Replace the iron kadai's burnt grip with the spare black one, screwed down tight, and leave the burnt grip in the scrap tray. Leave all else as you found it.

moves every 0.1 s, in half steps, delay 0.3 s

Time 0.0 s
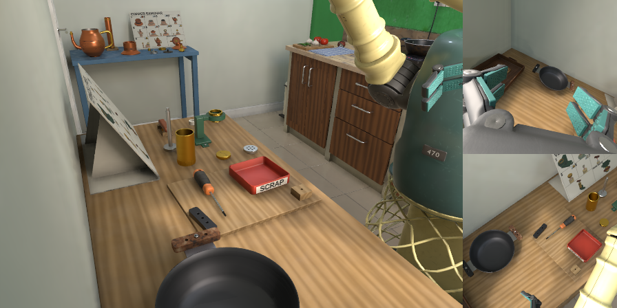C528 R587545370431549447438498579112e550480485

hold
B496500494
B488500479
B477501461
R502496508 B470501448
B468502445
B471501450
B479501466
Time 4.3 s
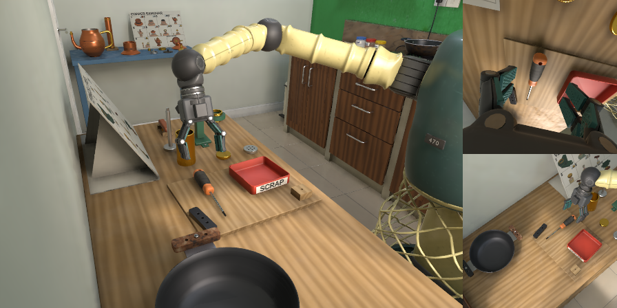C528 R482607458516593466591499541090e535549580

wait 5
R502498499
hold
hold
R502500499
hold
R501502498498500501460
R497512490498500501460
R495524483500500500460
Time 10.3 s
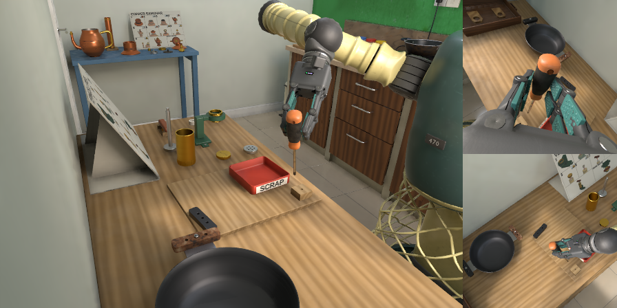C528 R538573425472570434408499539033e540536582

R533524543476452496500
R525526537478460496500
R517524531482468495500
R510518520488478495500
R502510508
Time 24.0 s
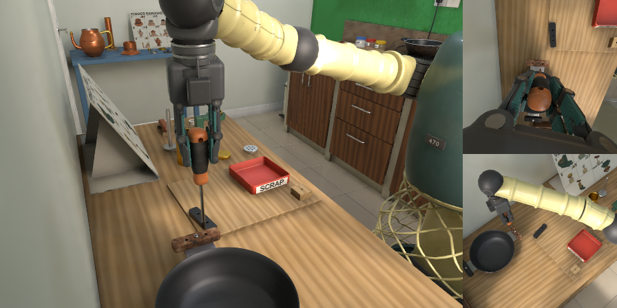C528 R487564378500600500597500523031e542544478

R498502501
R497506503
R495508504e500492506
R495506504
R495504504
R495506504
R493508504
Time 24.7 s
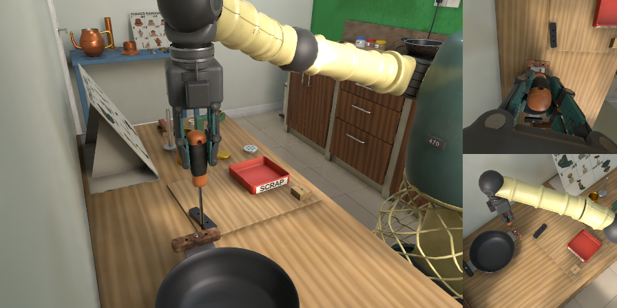C528 R486566378501600500597499523031e542544478

R495506504
R497506503
R495506504
R495508504
R496506501
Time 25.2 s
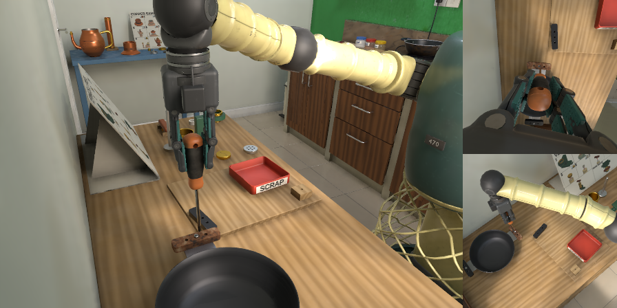C528 R484567379501600500597500523031e542544479

R498506501501500502500
R500508500
R500508500
R502508499
R502508499
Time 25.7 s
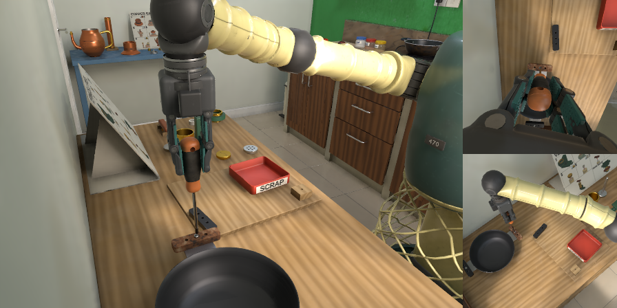C528 R483569380500600500597500523031e541545480

R500498500
R500498500
hold
hold
hold
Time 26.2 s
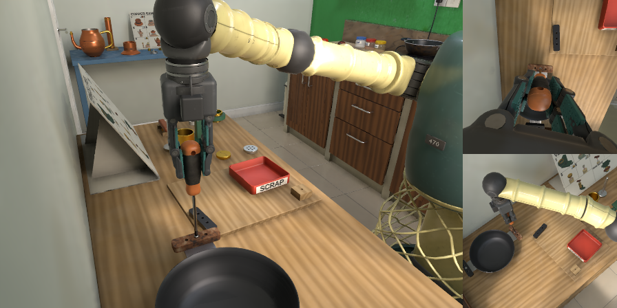C528 R483571380499600500597501523031e540546481

hold
R500502500499482498500
R500504500499464498500
R499504496501442498500
R499504496501422498500
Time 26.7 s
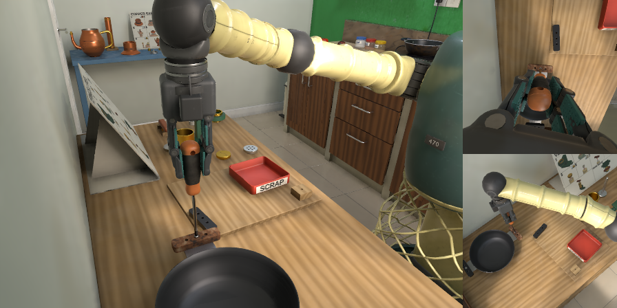C528 R483571380500600500597500523031e540546481

R500504500499414498500
R500504500499412498500
R500504500499412498500
R503504497502412499500
R501504498502412499500
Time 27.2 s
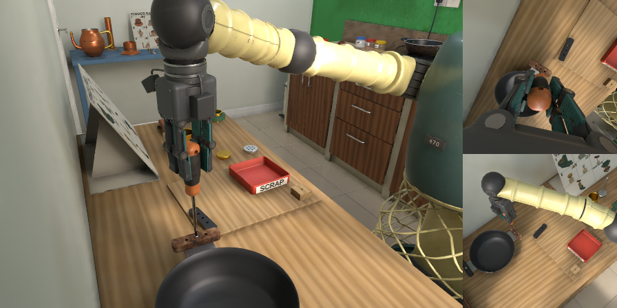C528 R483571379500600500570500572031e541546480

R499504498501412498500
R499504498501412498500
R499504502499416498500
R499504502499432498500
R497504503499452498500
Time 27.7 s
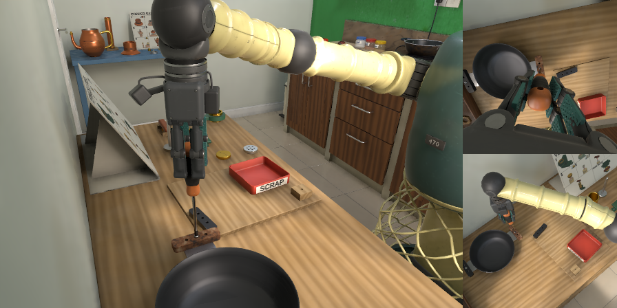C528 R483571379500600500496500600031e541546479

R501504498502474501500
hold
hold
hold
R498504501499484498500
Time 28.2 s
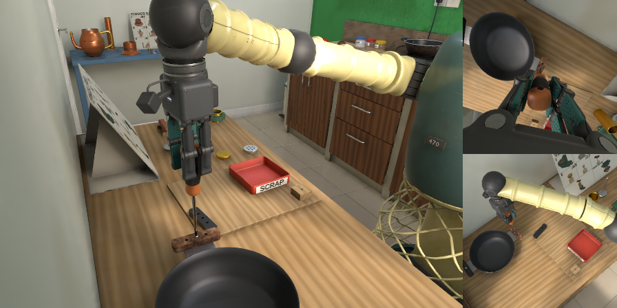C528 R483571379501600500445501584031e541546479

R502504499500464500500e497508503
R504504499500440500500
R502504499499422498500
R501504502499412496500
R502504501499410498500
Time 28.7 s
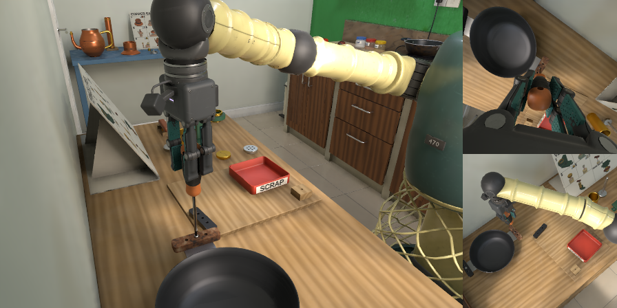C528 R484571379500600500435500576031e541546479

R502504501499410498500
R501504502499410498500
R499504498501410498500
R499504498501410498500
R500504500499410498500
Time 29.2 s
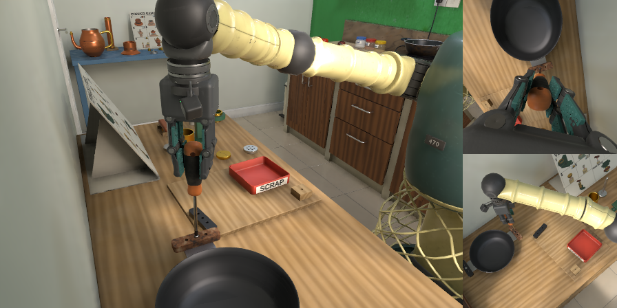C528 R484571379500600500400500508031e541546480

R501504504498408499500e491510511
R501504502499408498500
R499504502499410498500
R498504501499410498500
R498504501499410498500
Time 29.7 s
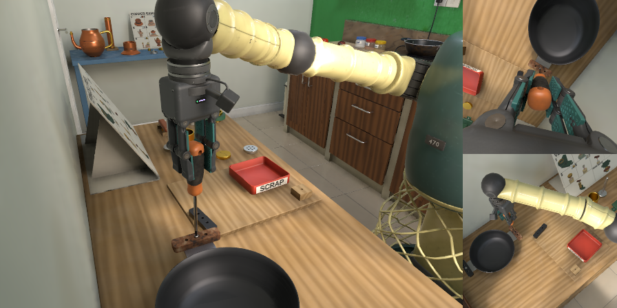C528 R484571379500600500427500431031e540546480

R498504501499410498500
R498504499499414498500
R498506499499430498500
R499506498500452500500
R499506498500474500500
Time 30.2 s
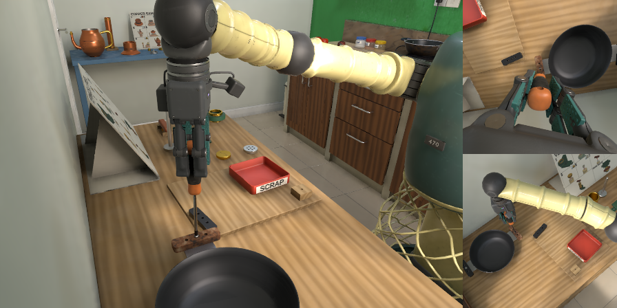C528 R484571380500600500502500400031e540547481

hold
hold
hold
R500500500
R502494501498502501500
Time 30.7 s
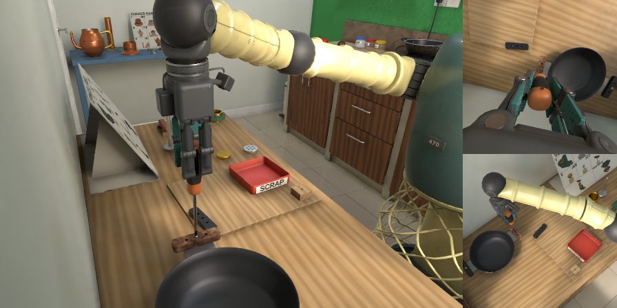C528 R484571380500600501539501408031e541546480

R502494501498516501500
R502494501498534501500
R499498498500562500500
R501500498501584502500e499506498
R503500497501592502500
R503500497501592502500
